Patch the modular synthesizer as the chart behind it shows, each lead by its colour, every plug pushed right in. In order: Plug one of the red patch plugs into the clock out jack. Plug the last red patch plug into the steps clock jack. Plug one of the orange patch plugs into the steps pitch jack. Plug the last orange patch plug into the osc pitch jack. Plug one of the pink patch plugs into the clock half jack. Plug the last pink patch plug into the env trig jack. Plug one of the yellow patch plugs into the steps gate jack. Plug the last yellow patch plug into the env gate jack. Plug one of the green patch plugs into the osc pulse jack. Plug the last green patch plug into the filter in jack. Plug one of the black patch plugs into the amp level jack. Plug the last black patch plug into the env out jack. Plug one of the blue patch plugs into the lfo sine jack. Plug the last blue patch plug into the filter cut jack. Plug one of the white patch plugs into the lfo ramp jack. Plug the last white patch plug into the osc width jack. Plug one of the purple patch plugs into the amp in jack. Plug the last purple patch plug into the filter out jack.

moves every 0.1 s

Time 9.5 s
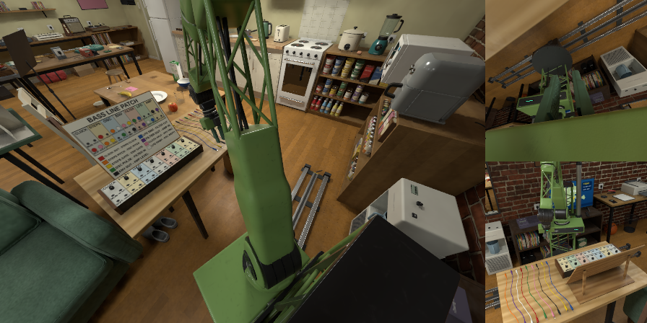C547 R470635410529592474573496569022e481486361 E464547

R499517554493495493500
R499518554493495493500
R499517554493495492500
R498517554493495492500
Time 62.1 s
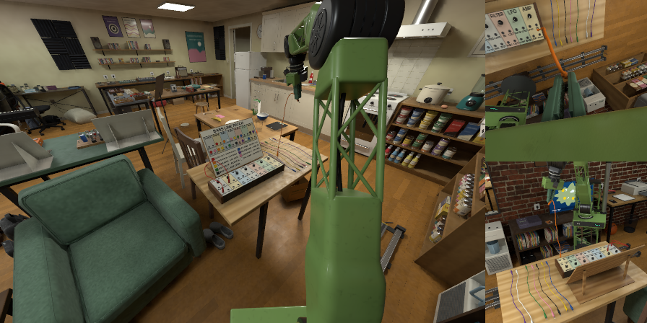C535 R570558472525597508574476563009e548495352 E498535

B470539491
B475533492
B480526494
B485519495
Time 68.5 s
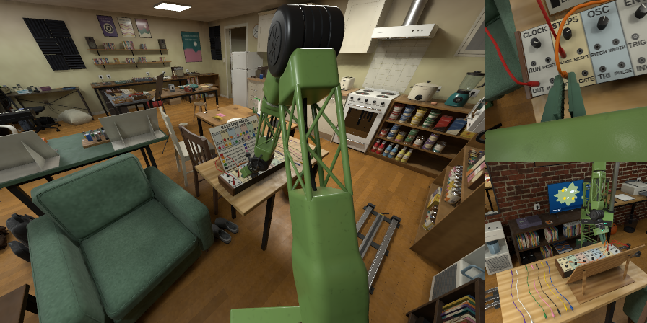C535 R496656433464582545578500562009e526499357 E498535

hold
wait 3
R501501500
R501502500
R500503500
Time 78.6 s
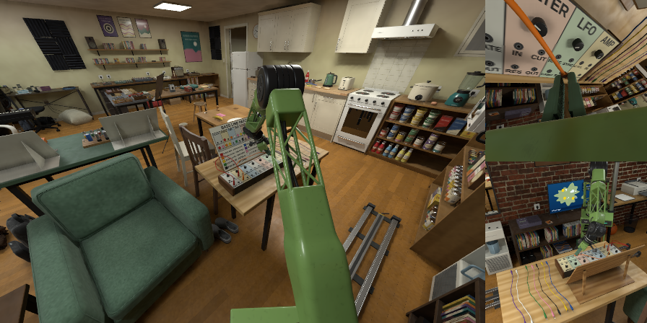C535 R543650482550586512511481597009e524524385 E498535

R471498472508513525500
R470498473508513525500
R470497473508513525500
R471495474508513524500
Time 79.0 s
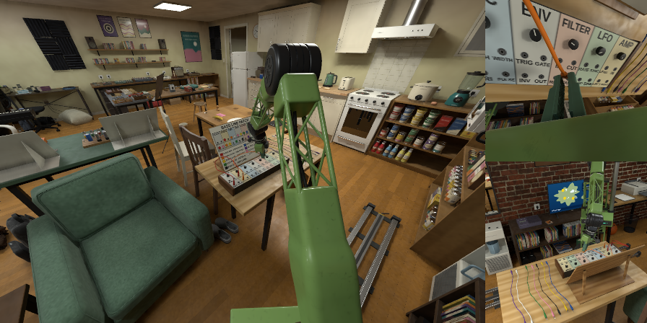C535 R530649471519597517538477590009e528512374 E498535

R474496477507512522500
R476497480506510520500
R480497482506509517500
R484497485505507514500
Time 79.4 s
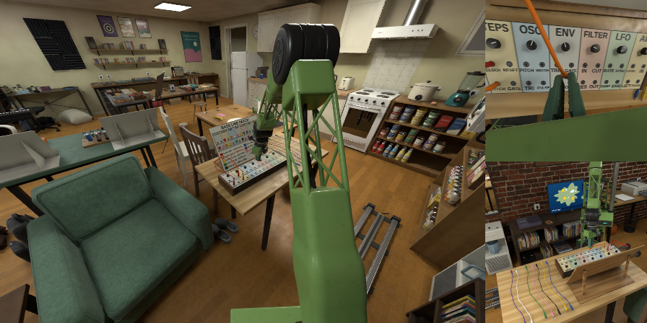C535 R519647462495596526558482580009e531504365 E498535

R487497488503505511500
R488498489503505510500
R488498490503505510500
R489497490503505510500
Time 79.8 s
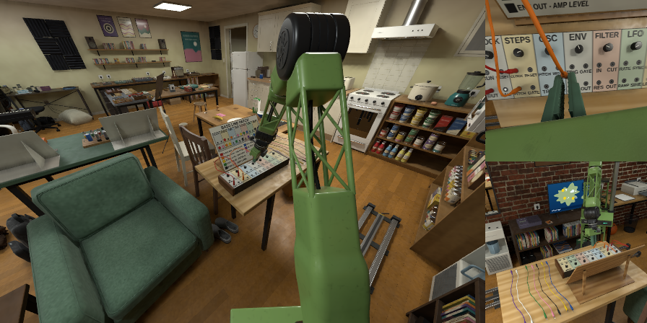C535 R514646457482593532566487574009e533501360 E498535

R489498492503505509500
R490499493503504508500
R490500493503504508500
R490499493502504508500
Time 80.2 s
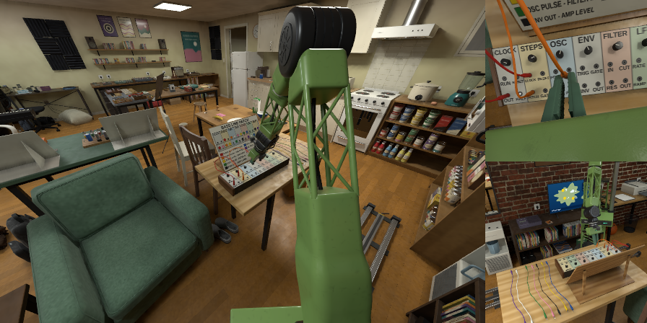C535 R509645454473588538573492568009e533499358 E498535

R490499493502504508500
R490504495503504508500
R489509497503504507500
R489512499502503506500
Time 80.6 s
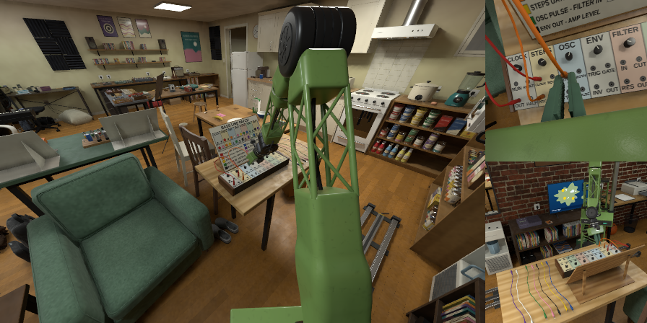C535 R505647452466584543577498564009e533499358 E498535

R493516501501502504500
R496518503
R498515503
R499509501
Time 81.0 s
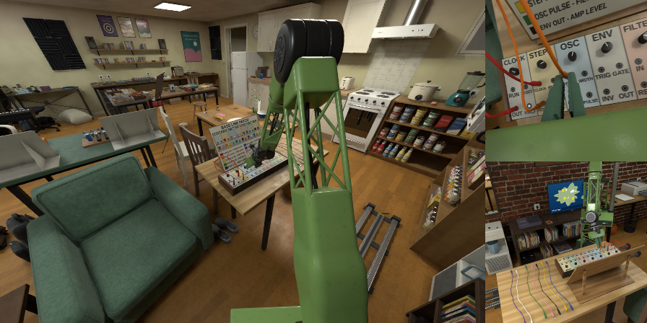C535 R503654452464582545578500562009e532503364 E498535

R500504500
hold
hold
hold
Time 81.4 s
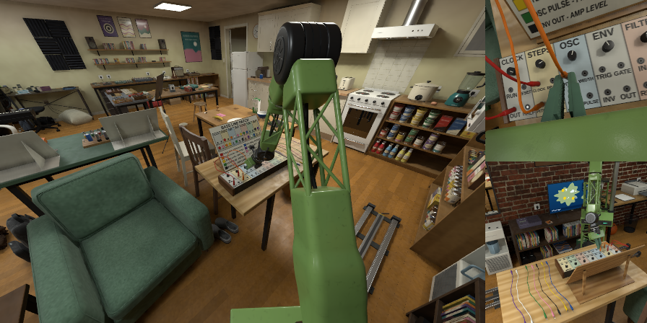C535 R503655452464582545578500562009e531504365 E498535

hold
hold
R500501500
R500502500
R500504500
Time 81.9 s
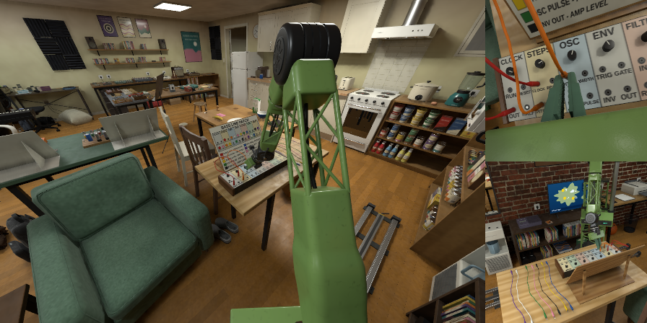C535 R503656452464582545578500562009e531504365 E498535

R500505500
R500506500
R500506500
R500505500
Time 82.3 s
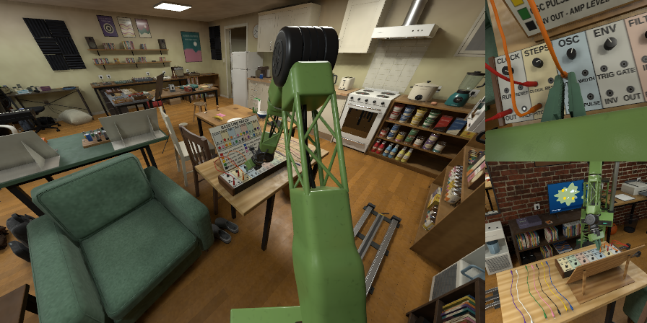C535 R503658452464582545578500562009e531506367 E498535

R500506500
R500507500
R500508500
R500507500
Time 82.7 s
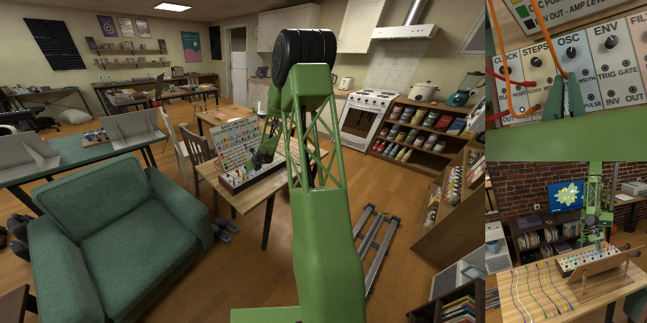C535 R503659453464581545578500562009e531507368 E498535

R500509500
R500510500
R500506500
R500500500500500500500
